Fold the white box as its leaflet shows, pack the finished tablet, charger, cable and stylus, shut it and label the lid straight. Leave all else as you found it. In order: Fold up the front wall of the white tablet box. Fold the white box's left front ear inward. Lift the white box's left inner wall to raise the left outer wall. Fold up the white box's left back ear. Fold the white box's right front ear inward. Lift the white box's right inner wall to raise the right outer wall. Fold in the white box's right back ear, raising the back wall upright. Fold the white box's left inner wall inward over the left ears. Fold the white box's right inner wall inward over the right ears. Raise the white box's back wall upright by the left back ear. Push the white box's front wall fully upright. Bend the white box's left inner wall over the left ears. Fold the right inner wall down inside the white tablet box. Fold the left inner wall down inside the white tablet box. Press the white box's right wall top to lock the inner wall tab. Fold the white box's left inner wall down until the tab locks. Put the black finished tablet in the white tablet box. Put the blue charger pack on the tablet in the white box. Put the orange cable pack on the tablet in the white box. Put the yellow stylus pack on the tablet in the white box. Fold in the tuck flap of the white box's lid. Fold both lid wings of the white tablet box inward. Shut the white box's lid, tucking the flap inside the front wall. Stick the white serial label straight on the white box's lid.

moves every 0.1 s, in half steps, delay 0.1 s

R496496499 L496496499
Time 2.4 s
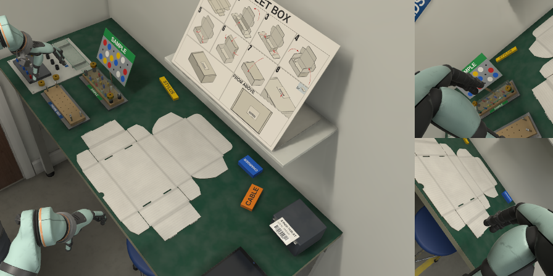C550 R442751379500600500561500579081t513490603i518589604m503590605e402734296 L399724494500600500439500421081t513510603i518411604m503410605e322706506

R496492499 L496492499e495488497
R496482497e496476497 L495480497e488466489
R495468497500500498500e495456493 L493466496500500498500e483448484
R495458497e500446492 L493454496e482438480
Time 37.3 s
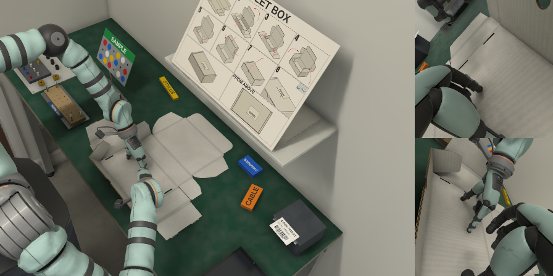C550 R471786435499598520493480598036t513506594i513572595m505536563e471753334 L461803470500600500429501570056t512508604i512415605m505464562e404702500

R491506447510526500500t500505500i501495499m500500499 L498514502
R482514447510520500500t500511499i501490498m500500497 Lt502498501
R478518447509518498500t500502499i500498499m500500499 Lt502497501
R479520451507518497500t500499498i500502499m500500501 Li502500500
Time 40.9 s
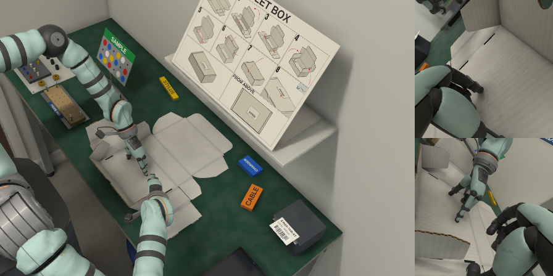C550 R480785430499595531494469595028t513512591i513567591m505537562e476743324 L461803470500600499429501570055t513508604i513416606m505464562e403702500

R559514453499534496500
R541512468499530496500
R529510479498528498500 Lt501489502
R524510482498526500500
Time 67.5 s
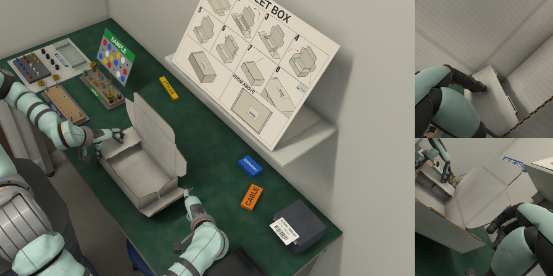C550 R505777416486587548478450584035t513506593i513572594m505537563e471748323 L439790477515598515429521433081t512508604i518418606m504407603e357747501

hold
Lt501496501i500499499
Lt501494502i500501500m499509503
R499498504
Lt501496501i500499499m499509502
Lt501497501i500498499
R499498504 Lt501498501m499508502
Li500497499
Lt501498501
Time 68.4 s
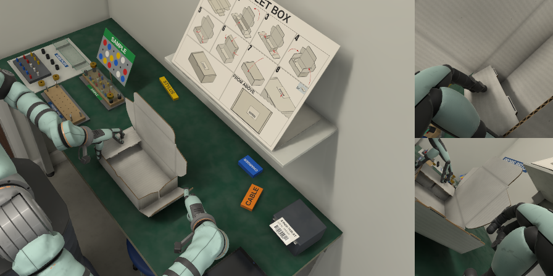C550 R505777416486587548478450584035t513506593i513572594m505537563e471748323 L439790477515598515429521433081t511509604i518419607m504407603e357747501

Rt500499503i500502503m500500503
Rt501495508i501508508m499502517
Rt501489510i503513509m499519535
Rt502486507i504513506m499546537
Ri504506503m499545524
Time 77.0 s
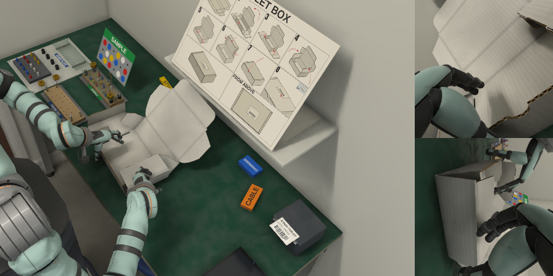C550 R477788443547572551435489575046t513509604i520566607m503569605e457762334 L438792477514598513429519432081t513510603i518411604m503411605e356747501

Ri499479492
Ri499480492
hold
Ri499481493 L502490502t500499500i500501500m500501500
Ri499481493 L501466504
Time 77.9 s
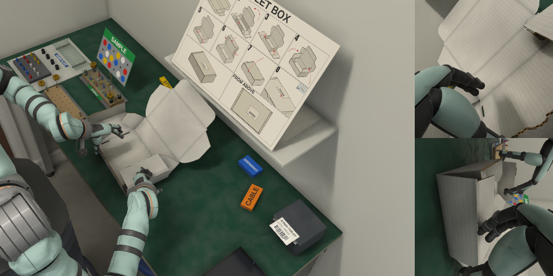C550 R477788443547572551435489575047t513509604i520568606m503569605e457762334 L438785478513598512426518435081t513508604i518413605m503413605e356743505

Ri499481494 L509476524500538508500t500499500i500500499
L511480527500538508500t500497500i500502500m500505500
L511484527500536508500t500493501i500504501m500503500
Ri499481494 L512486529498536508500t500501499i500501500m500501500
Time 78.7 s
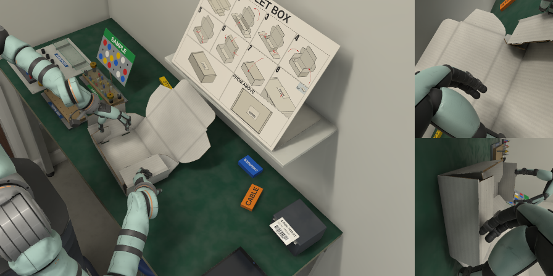C550 R477788443547572551434490575048t513509604i518571606m503569605e458762334 L442777488507599508401508486068t513501605i518421605m503420605e354717519

L512492529500536508500m500505500
L512492531500538508500t500496500i500505500m500505500
L514492531500538508500t500496500i500505500m500505500
L514494531501536506500t500496500i500505500m500505500
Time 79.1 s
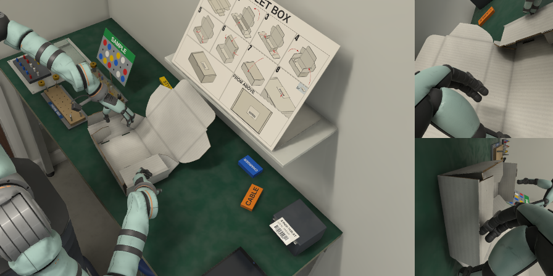C550 R477788443547572551434490575048t513509604i518571606m503569605e458762334 L445775494502600507402501518056t513496605i518427605m503427605e357706521

L512496531501536506500t500496500i500505500m500505500
L512496531502538509500t500496500i500504500m500505500
L512496531502538509500t500496500i500505500m500505500
L512498529500538508500t500496500i500504500m500505500
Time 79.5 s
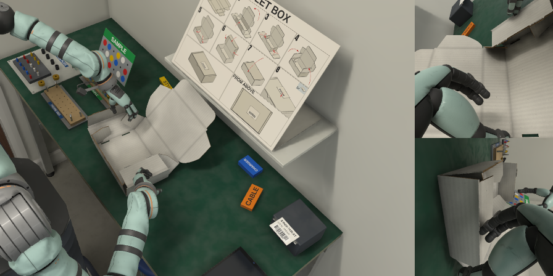C550 R477788443547572551434490575048t513509604i518571606m503569605e457762334 L447775500499600508409496541047t513492605i518433605m504432605e363701521

L510500529500538508500t500496500i500505500m500505500
Ri500479494 L510502529500538508500t500496500i500504500m500504500
L510502529500536508500t500495500i500505500m500505500
L510506529500536508500t500495500i500504500
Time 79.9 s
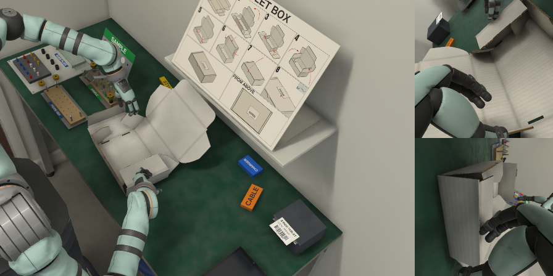C550 R477788443547572551434490575048t513509604i518571606m503569605e457762334 L450775508495599509427490568035t513487605i518439605m504439605e369705519

L509514524503532507500t500495500i500504500m500504500
L505526517502520502500t500495500
L500530510502508502500i500501500m500501500
L499516504t501489498i500507499m500504499
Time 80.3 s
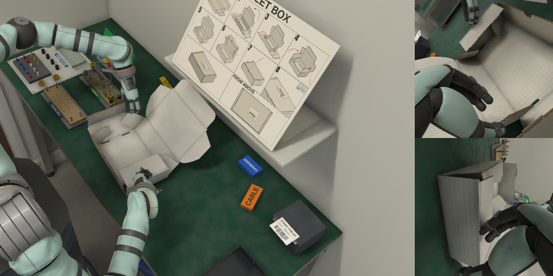C550 R477788443547572551434490575048t513509604i517571606m503569605e457762334 L452778513493599511445487582025t513481605i518443605m504443605e377710516

Ri500478494 Lt500498500i501500500m499500500
Li500499500m500499500
L500500502
L502508502t500501500
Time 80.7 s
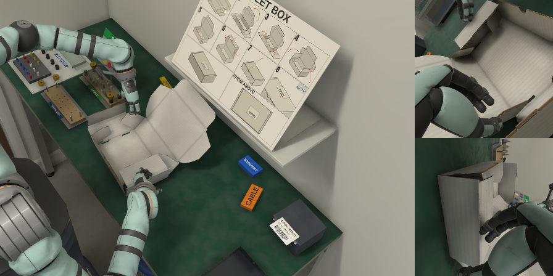C550 R477788443547572551434490575048t513509604i517571606m503569605e457762334 L452780513492599512446486583019t513476604i518445605m503445605e378711515

L502524500500500498500
L502536498t500498500
L500536500t500492498i500505499m500503499
L500528502t500498500i500501500m500501500
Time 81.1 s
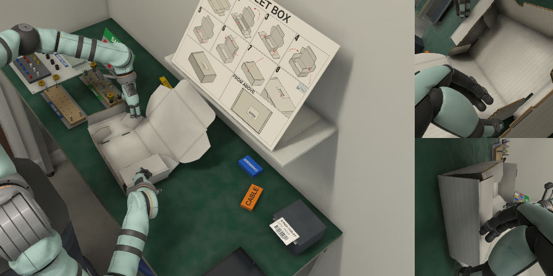C550 R477788443547572551434490575048t513509604i517571606m503569605e457762334 L452785513493599512446486583021t513477604i518444605m504443605e379714514

Ri500477494 Lt501491498i500505499m500503499e507502497
Lt500503501i500499501m500501501
hold
Lt499500501i500502501m500503501
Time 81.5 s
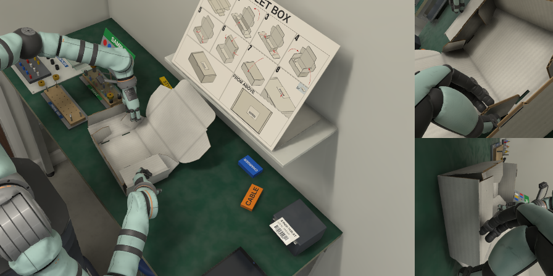C550 R477788443547572551434490575048t513509604i517571606m503569605e457762334 L452789513493599512446486583011t513471603i518448605m504446605e380716513

Lt500497500i500505500m500505500
Lt500495500i500507500m500506500
L500500500t500495500i500507499m500506499
Li500506499m500506499
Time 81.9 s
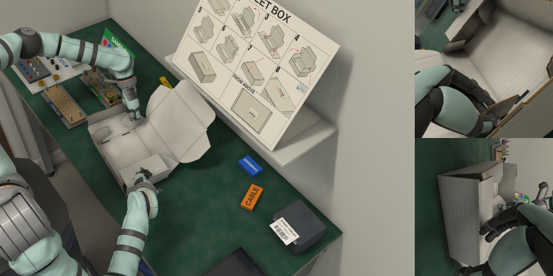C550 R477788443547572551434490575048t513509604i517571606m503569605e457762334 L452789513493599512446486583008t513471604i518451606m504450606e380716513

Lt500496500i500506500m500506500
Lt501490497i500506498m500503499
Lt503477489i499513493m500506495
Lt505467480i498519488m501511492
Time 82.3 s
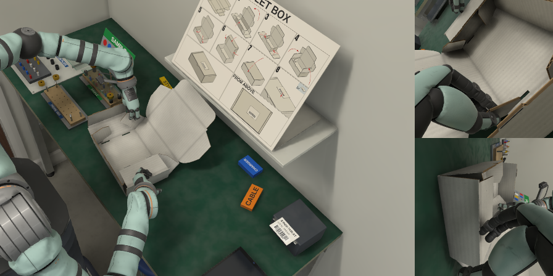C550 R477788443547572551434490575048t513509604i517571606m503569605e457762334 L452789513493599512446486583001t513469605i518457605m503454606e380716513

Lm501512493
L500498500500498500500t505469482i496520489m500513494
Ri501476493 L497498495500492498500i497521488
L494500491499486494500m500513493
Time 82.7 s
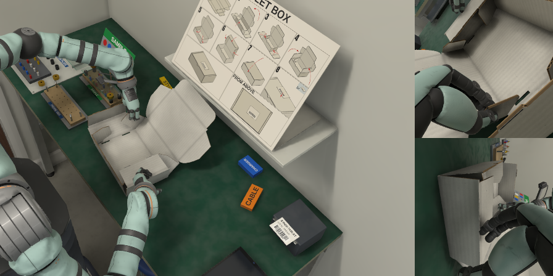C550 R477788443547572551434490575048t513509604i517571606m503569605e457762334 L452789512493599512445486582000t512466603i518457604m504453605e379716513

L489502483500480490500
L488504479502476490500
L488508477502476490500
L490510478502474488500
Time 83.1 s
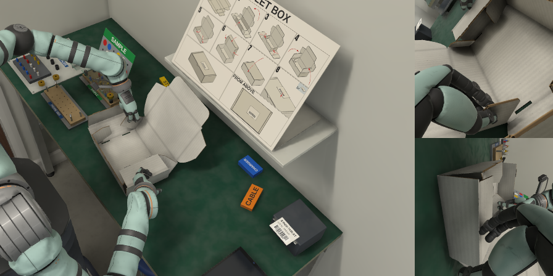C550 R477788443547572551435489575048t513509604i518571606m503569605e457762334 L451789509497599512435489576000t511466604i518458604m501454605e372715516

L491512476502472488500
L491516476502476488500
L488520481503484486500
L485520485503492486500e483498505
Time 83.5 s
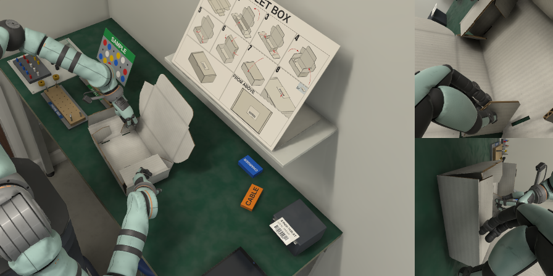C550 R477788443547572551435489575048t513509604i518571606m503569605e457762334 L449791504504599514421494561000t511466603i518457605m501455604e366713518

L488516489502496490500
L491512492i498522487m503511495
Ri500476493 L495510495498500500500
hold
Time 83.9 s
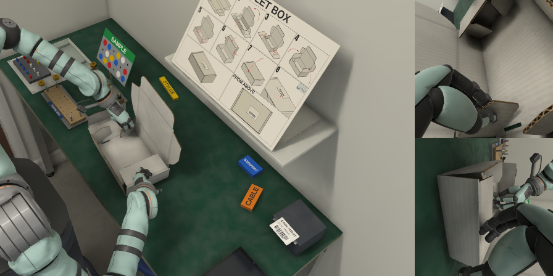C550 R477788443547572551435489575048t513509604i518571606m503569605e457762334 L448794502512598518418500557000t512466603i518457605m502455603e363713519

Ri500475493 Lm498509496
hold
L498506498
L500508498
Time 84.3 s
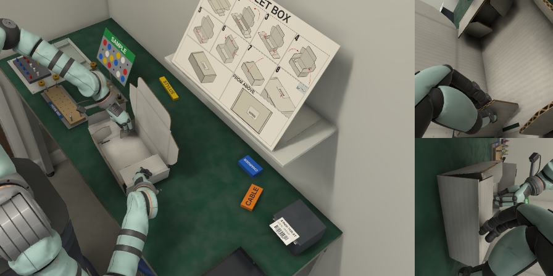C550 R477788443547572551435489575048t513509604i518570606m503569605e457762334 L447794502513598517418500557000t512466603i518457605m507455604e363713519

L500512498
L500512500t507470482
L500512502
L500514502
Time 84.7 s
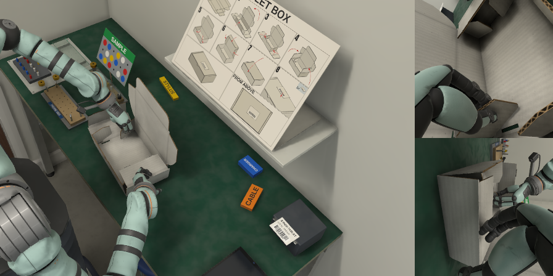C550 R477788443547572551435489575048t513509604i518570606m503569605e457762334 L447795501513598517418501557000t512465603i517457605m506456604e363713519

hold
hold
R507510497489508502500t499498500i500477494m500503500
R503504495486512509500t499497500i500479494m500504500 L500514502
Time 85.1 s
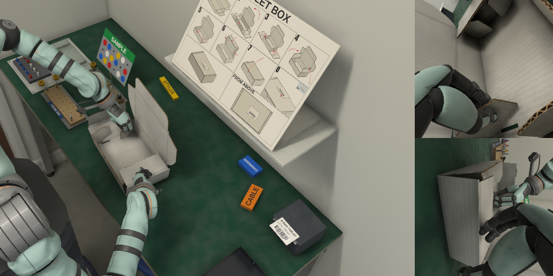C550 R477788443547572551435489575048t513509604i518570606m503569605e457762335 L447795501513598517418501557000t512465603i518457605m506456604e363714519

R498500491487522514500t500494500i500482496m500506500 L500514502
R490498488490530516500t500497500i500480495m500502500 L499514504t505470482i498521488m498510495
R486496487492532519500t500493500i500484497m500506500
R486496487494532519500t500497500i498481496m500502500e442524513
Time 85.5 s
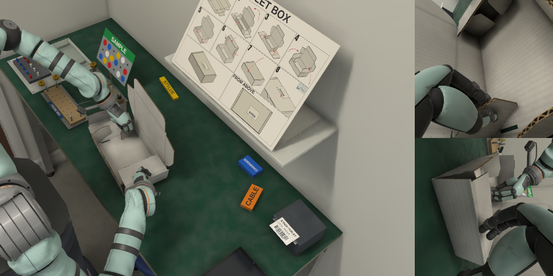C550 R476788441544580542446487583056t513505604i520573606m503574605e453764336 L448795501513598517418501557000t513465603i518457605m505456604e363714519

R486498489496532520500t500494500i498486499m500506500e436524511
R486498491498534520500t500498500i497484498m500502500e434522513 L501514504
R486500491500536518500t500495500i497488500m500505500e428520514
R485502493503536517500t500498500i495486499m500502500
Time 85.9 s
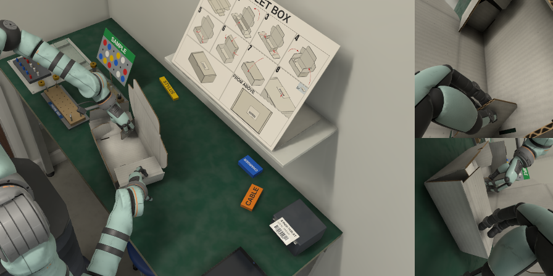C550 R472787438539586532467481592065t513500604i522576606m503579605e441769337 L448795501513598517418501557000t512465603i518457605m501456604e363714518

R485502495503536515500t500495500i494490501m500505500e432510511
R482502496503536515500t500498500m500502500e443506509 L499514504
R482502496505536517500t500496500i494500501m500504500e447504509
R482500496505532515500i498511500m500503500e460502504 L499512504
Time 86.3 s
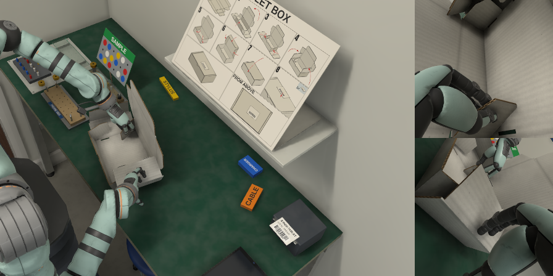C550 R468788436536590525494475597068t512495604i518568607m503583605e428771339 L447796501513598517418501557000t512465603i518457605m501456604e363714518

R488500500502520509500i499515499e522496484
Ri500514497e589486465
Ri501511497e620474463
R504500503i501509497e624464472 L501514504
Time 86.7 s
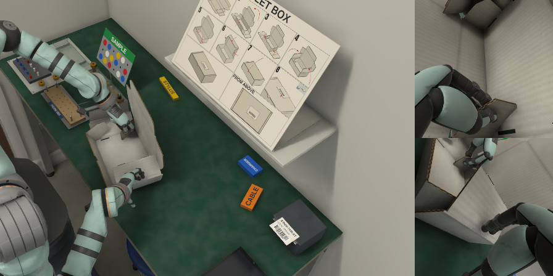C550 R465788436534591522511473596077t512493604i515580607m503586605e432770335 L447796501513598517418501557000t512465603i518457605m501456604e363714518

Ri502508497e622454484
Ri502507498e617446496
Ri503506498e611440507
Re605436516
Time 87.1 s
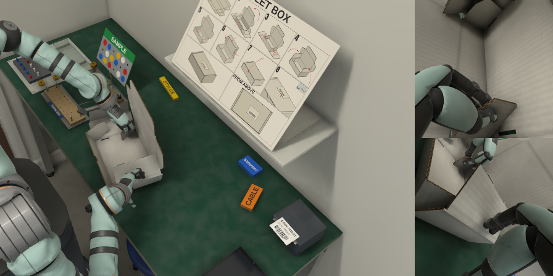C550 R465788436534591522511473596081t513493604i516586605m503586605e458761331 L448796501513598517418501557000t513465603i518457605m501456604e363714518

Re597432526 L499514504
Ri502502499e587430534
Rt500499500m500502500e575430540
R494500501501512506500e537468530
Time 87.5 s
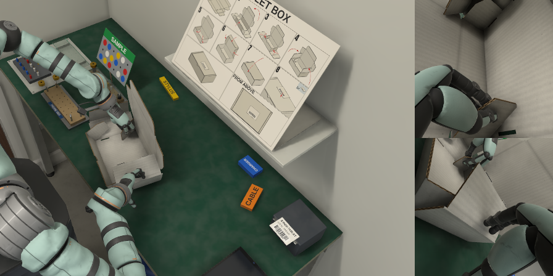C550 R465788436534591523511472596081t513493604i518589604m503586605e479746337 L448796501513598517418501557000t513465603i518457605m501456604e363714518

R485500501503524513500
R481500504508530512500
R482502509511534506500
R484502509511534504500i500502499
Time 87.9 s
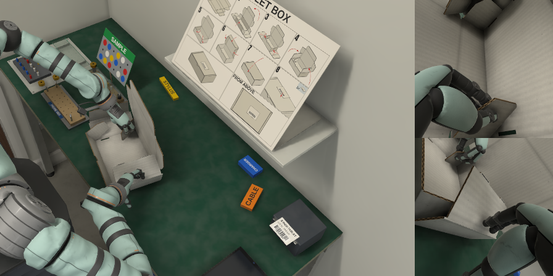C550 R463789436531593521527470592081t512492604i518587605m503588605e479747340 L448796501513598517418501557000t513465603i518457605m501456603e363714518

R486502509511534504500e442550513 L499512504
R487504512509534504500i500502499
R487502512509534504500
R487502512511534504500i500503499
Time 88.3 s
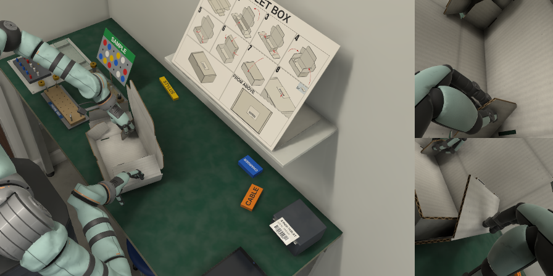C550 R460789437533592521548465580081t512492604i518586605m503588605e466759343 L448796501513598517418501557000t513465603i518457605m501456604e364714518

R487500512511534504500
R489500514509534504500e435532527
R491502514509534504500e437526530
R491500514512534502500e437522530
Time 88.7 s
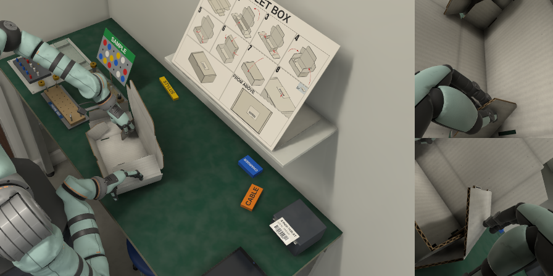C550 R457790439535592519570461559081t512492604i518587605m503588605e451767348 L448796501513598517418501557000t513465603i518457605m501456604e364714518

R491500514512534502500e438518532
R496500511507522504500 L499512504
R499498506i500501500
hold
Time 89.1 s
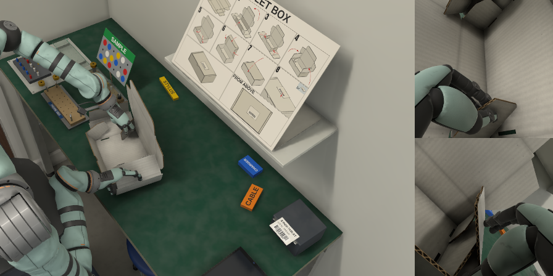C550 R455790442537591518583459539081t512492604i518588605m503588605e439771354 L447796501513598517418501557000t513465603i518457605m501456604e364714518

hold
hold
Ri501499500
hold
R504500501
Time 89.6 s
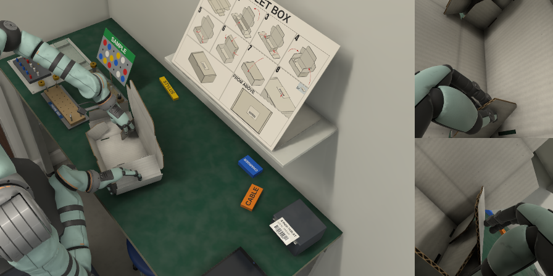C550 R455790442537591518583459539081t512492604i518588604m503588605e439771354 L448796501513598517418501557000t513465603i518457605m501456604e363714518

hold
hold
R496486499498498500500
R490476498498494502500i500499501
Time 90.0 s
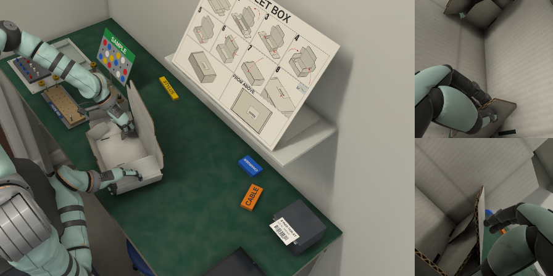C550 R456790442537591518583459539081t512492604i518588604m503588605e439771354 L448796501513598517418501557000t513465603i518457605m501456604e363714518

R476480495500496500500
R464490497500500498500
R467498510500512498500
R483502525500520502500
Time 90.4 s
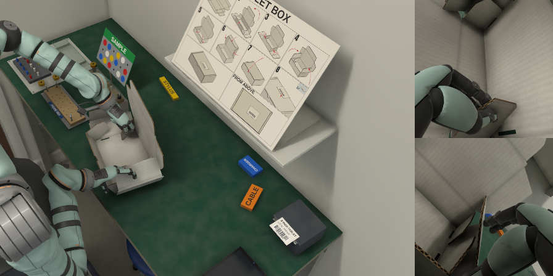C550 R451786441537591518582459541081t512492604i518588605m503588605e436771353 L448796501513598517418501557000t513465603i518457605m501456604e363714518

R501502533497512504500
R517504534497498505500
R528508532499482506500e553492511
R531510529499472504500
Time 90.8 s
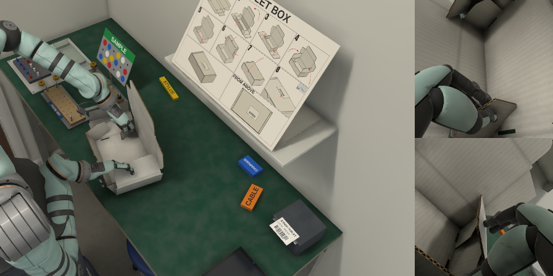C550 R450787447536592514585461535081t512491604i518587605m503588605e430772361 L447796501513598517418501557000t512465603i518457605m501456604e364714518

R525508517497488505500
R515506505496510509500
R510508500493516513500t501504501i500498500m500498500
R511510498493514515500t501507502i500496501m500497500
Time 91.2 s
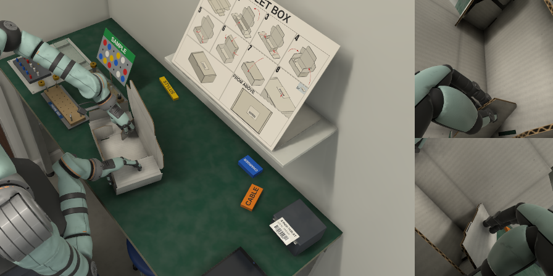C550 R454789450532594516583465543081t512490603i518587605m503588605e437771363 L448796501513598517418501557000t513465603i518457605m501456604e363714518

R510512500492510517500 L499514504
R508514502492506519500t500509502i500494501m500495500
R508518500493502515500 L502514502
R508522500494500511500t501507502 L504516503
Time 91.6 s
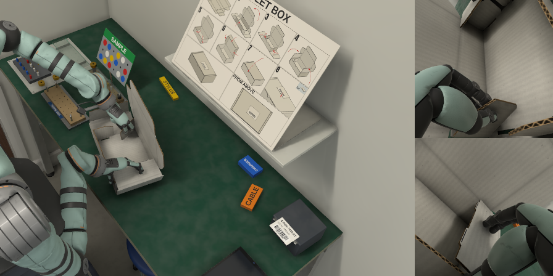C550 R455790450521597509590477536081t512492604i518586605m504587604e432771366 L447796502513598517418501557000t512465603i518457605m501455604e363714518

Rt501504501i499494501m500494502
Rt501503501i499495501
Rm500495502
R508522500496502509500t500502500i499496501
L501518504
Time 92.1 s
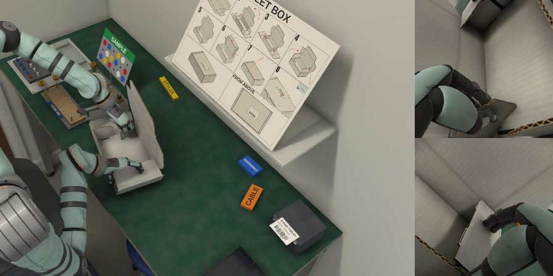C550 R455790450520598508590478537081t512493604i518587604m504588603e432771366 L447796502513598517418501557000t512465603i518457605m501455604e364715518

hold
Rt500501500
Lt504476488i498516492m503508496
Ri499496501 Lt501492497i499506498m501503499
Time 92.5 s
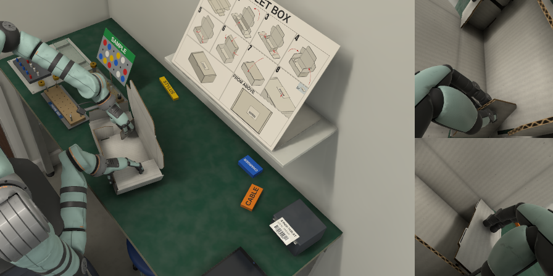C550 R455790450520598508591478536081t512493604i518587604m504588603e432771366 L447796502513598517418501557000t512465603i518457605m501455604e364715518

L504516503t500501500i500499500m499500500
Lt500501500m498499500
R508520500 Lt501501500i500498500m499498500
R508520500 Lt501501500i500497500m500497500
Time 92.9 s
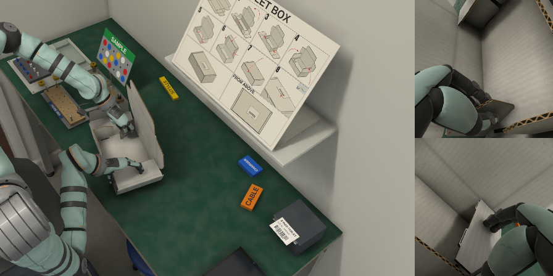C550 R455790450520598508591478536081t512493604i518587604m504588603e432771366 L447798502512598517418500557001t511468604i518456605m501454604e364715518

Rt501501501 L504502499500500500500t501505500i500493500m500494500
Lt501510500i500490500m501491501
Lm501493501
Lt501505501m502496501
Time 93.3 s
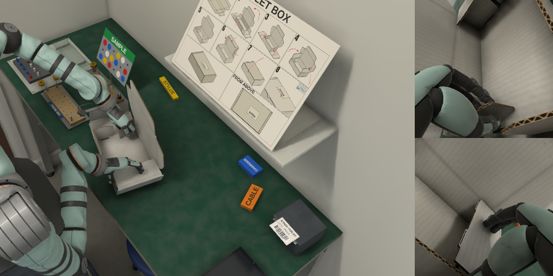C550 R455790450520598508591478536081t512491604i518586604m503587603e432771366 L447798502513598517418501557015t512475604i518447605m501447605e364716518

L502492500t500502500i500497500m502497500
L502458500t500503500i500496500m502496500
L502424498498498500500t500502500m501497500
L497424495493486496500t500507500i500492500m500493500
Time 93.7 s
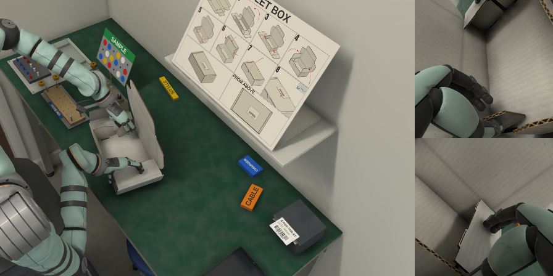C550 R455790450520598508591479536081t512491604i518586604m503587603e432771366 L447792502513598517418501557025t512479604i518442605m503442605e363713519

L493438494485474493500t500512500i500488500m500489500
L490446498482470490500t500516500i500484500m500484500
L486450499482470490500t500518500i500483500m500483500
L477458503481470492500t500518500i500483500m500482500
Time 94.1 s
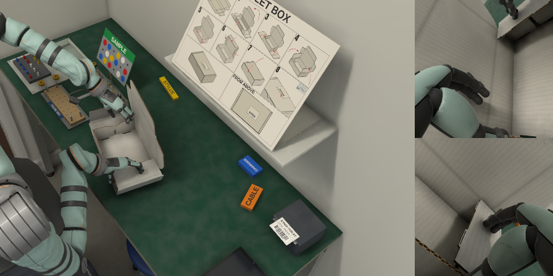C550 R455790450520598508591479536081t512491604i518586604m503587603e432771366 L444778501516598510409511540052t512493604i518428605m503428605e355706521

L465466509481470492500t500513499i500490500m500487500
L458476516482470490500i500494499
L453484519482470490500
L453490521484468490500
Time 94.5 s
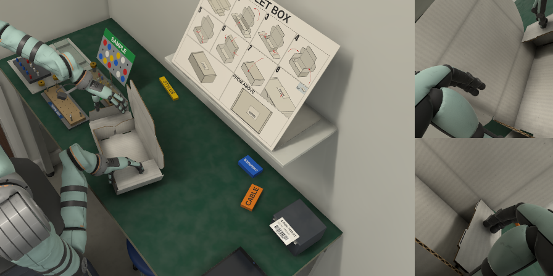C550 R455790450520598508591479536081t512491604i518586604m503587603e432771366 L436771503523597501404522515081t512508604i518414605m503413605e340706521

L454496523484468490500
L456502528482470490500
L459508532482470490500
L465518534482470490500
